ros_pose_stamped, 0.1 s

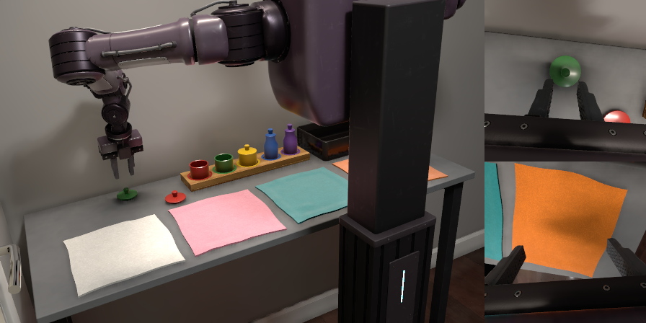R 260 -341 154, 0 5 -100, 22 -97 -5, 110. L 506 399 89, 26 0 -97, 0 -100 0, 32. Base. Camera -757 625 646, 83 -39 -41, -45 -89 -7
right_pose: {position: {x: 0.2596, y: -0.3409, z: 0.1544}, orientation: {x: -0.993, y: -0.111, z: -0.005, w: 0.025}}
right_gripper: {position: 0.1100}
left_pose: {position: {x: 0.5059, y: 0.3991, z: 0.0886}, orientation: {x: -0.991, y: 0.000, z: -0.131, w: 0.001}}
left_gripper: {position: 0.0318}
base: {forward: 0.0000, left: 0.0000, turn_left: 0.000}

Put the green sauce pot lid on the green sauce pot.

left_pose: {position: {x: 0.5068, y: 0.3992, z: 0.0858}, orientation: {x: -0.991, y: 0.000, z: -0.131, w: 0.001}}
base: {forward: 0.0001, left: 0.0000, turn_left: 0.000}
